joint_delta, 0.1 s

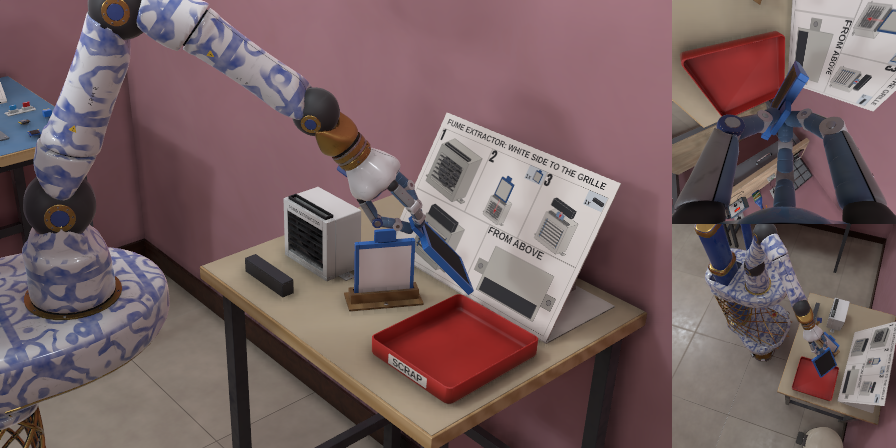R joints 17 16 -14 110 20 15 -19, 558 -276 1013, 56 -30 -77, 68 -36 64, 4, tips 0 -14 147, 7 5 144, -6 5 145. Torso joints 495. Base. Camera -270 -1384 1736, 46 75 -47, 85 -52 0

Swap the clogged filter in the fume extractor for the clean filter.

R671548663531582350395496t500511495i492494495m509493494 B500500500
